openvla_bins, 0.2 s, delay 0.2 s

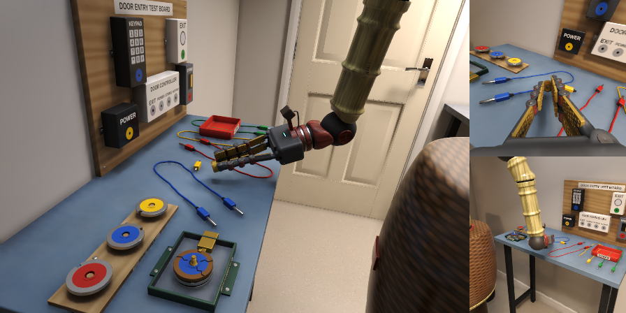R -24 12 707, -96 28 1, -17 -60 78, 16. Camera 372, 7 -90 -43

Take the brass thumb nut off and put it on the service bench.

127 133 133 115 130 131 26
